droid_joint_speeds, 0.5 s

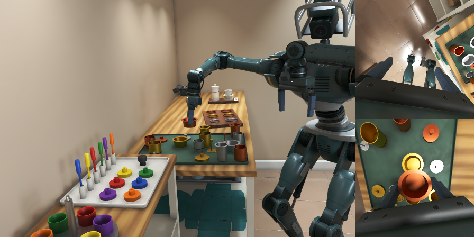R joints 114 64 -120 98 -90 75 -118, 493 -385 135, 16 -8 -98, -50 -87 -1, 80. L joints 110 42 -89 112 -71 97 -108, 391 143 252, 0 0 -100, 0 -100 0, 110. Torso joints 339. Base. Camera 1295 846 536, -49 -83 -26, -85 53 -7

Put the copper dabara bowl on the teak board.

[0.18, 0.80, 0.05, 0.51, -0.29, 0.39, 0.34, 0.34, 0.00, 0.00, 0.00, 0.00, 0.00, 0.00, 0.00, 0.00, 0.000, 0.000, 0.000, 0.000]
